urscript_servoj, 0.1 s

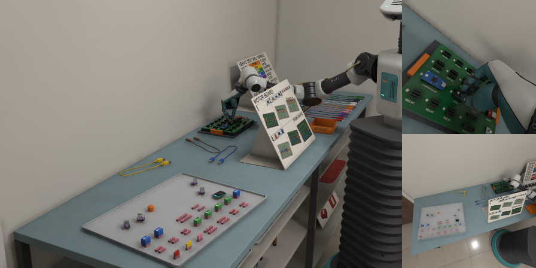R joints 23 55 88 30 -85 47, 475 -605 64, -5 6 -100, 62 -78 -8, 3, tips 15 36 125, 24 55 125, 7 53 125, -10 40 66, -21 39 59. Torso joints 280. Base. Camera 1496 1409 722, -38 -87 -31, -92 40 0
servoj([0.4019, 0.9536, 1.5348, 0.5179, -1.4793, 0.8223])
rq_move(248)
set_thumb([0.015, 0.036, 0.125])
set_index([0.024, 0.055, 0.125])
set_middle([0.007, 0.053, 0.125])
set_ring([-0.010, 0.040, 0.066])
set_little([-0.021, 0.039, 0.059])
set_torso([0.280])
set_base([0.000, 0.000, 0.0000])

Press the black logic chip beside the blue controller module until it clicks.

servoj([0.3956, 0.9489, 1.5300, 0.5114, -1.4688, 0.8222])
rq_move(255)
set_thumb([0.015, 0.041, 0.124])
set_index([0.024, 0.051, 0.125])
set_middle([0.007, 0.051, 0.125])
set_little([-0.022, 0.039, 0.059])
